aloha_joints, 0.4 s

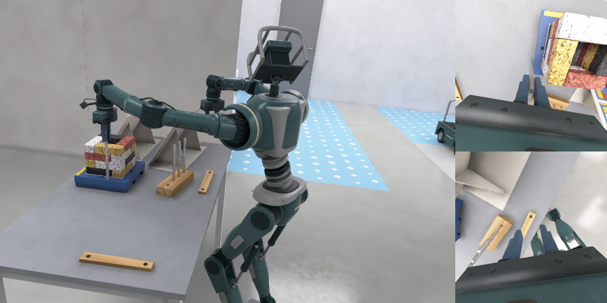R joints 98 24 -82 109 -80 98 109, 377 -43 261, 1 0 -100, -39 -92 0, 36. L joints 107 54 -101 62 -83 97 30, 537 453 261, 0 0 -100, 39 -92 -1, 11. Torso joints 406. Base. Camera -660 1309 794, 52 -77 -37, -80 -59 8
[1.859, 0.948, -1.766, 1.083, -1.446, 1.689, 0.527, 0.10, 1.710, 0.421, -1.433, 1.909, -1.394, 1.714, 1.911, 0.33, 0.406, 0.000, 0.000, 0.000]

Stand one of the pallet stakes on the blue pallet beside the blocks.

[1.806, 0.779, -1.762, 0.783, -1.446, 1.669, 0.498, 0.00, 1.712, 0.061, -1.462, 1.566, -1.445, 1.683, 1.819, 0.33, 0.406, 0.000, 0.000, 0.000]
